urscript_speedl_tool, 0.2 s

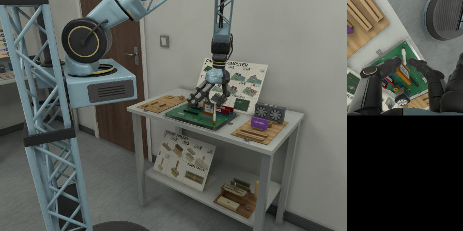R 194 435 1218, -6 100 -2, -97 -7 -24, 15, tips 0 -21 176, 30 124 157, 0 18 178, -30 124 157. Base. Camera 570, -1 38 93, 100 2 0

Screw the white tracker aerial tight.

speedl(in_tool([-0.003, -0.001, 0.000, -0.04, 0.12, -1.87]), a=5)
rq_move(229)
set_thumb([0.000, 0.000, 0.000])
set_index([0.000, 0.000, 0.000])
set_middle([0.000, 0.000, 0.000])
set_ring([0.000, 0.000, 0.000])
set_base([0.000, 0.000, 0.00])
